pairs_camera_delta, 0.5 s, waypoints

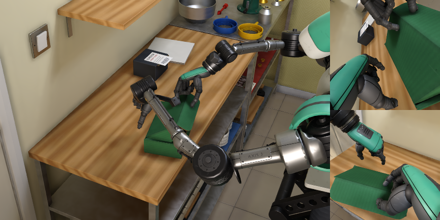R 72 -27 1550, -16 97 16, -95 -20 25, 19, tips 16 24 124, 16 71 125, 6 43 68, -10 41 61, -21 40 55. L -73 24 1535, -24 75 61, -23 57 -79, 52, tips 15 -1 125, 15 -92 126, 6 -43 74, -10 -40 66, -21 -39 59. Base. Camera 1863, 2 -81 -59

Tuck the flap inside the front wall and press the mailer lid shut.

R: position x=+0 y=+1 z=+0 rotation rx=-0.1 ry=+0.0 rz=+0.0 grip=+1 thumb thumb_x=+0 thumb_y=-1 thumb_z=+0 index index_x=+0 index_y=+0 index_z=+0 middle middle_x=+0 middle_y=+0 middle_z=+3 ring ring_x=+0 ring_y=+0 ring_z=+3 little little_x=+1 little_y=-1 little_z=+3 | L: position x=+21 y=+17 z=+52 rotation rx=+0.4 ry=+2.9 rz=+4.5 thumb thumb_x=+0 thumb_y=+0 thumb_z=+0 index index_x=+0 index_y=+0 index_z=+0 middle middle_x=+0 middle_y=+0 middle_z=-1 ring ring_x=+0 ring_y=+0 ring_z=+0 little little_x=+0 little_y=+1 little_z=+0 | base forward=+0 left=+0 turn_left=+0.0
